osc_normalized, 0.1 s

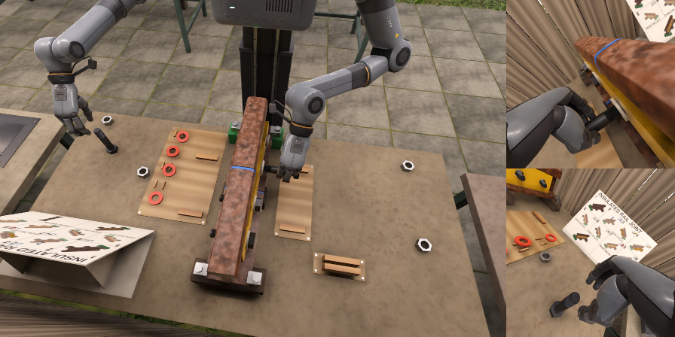R 373 -535 147, 1 0 -100, 98 19 1, 42, tips 17 17 123, 26 76 125, 6 75 124, -13 40 67. L 435 117 116, 0 -10 -100, -100 3 -1, 16, tips 16 -28 123, 25 -61 125, 6 -61 125, -14 -42 56. Base. Camera 840 87 795, -51 -8 -86, -15 99 0

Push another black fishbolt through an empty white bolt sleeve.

[0.000, 0.000, 0.000, 0.000, 0.000, 0.000, 0.13, 0.000, 0.000, 0.000, 0.000, 0.000, 0.000, 0.000, 0.000, 0.000, 0.000, 0.000, 0.000, 0.002, -0.020, 0.000, 0.000, 0.000, 0.000, 0.97, 0.000, 0.000, 0.000, 0.000, 0.000, 0.000, 0.000, 0.000, 0.000, 0.000, 0.000, 0.000, 0.000, 0.000, 0.000]
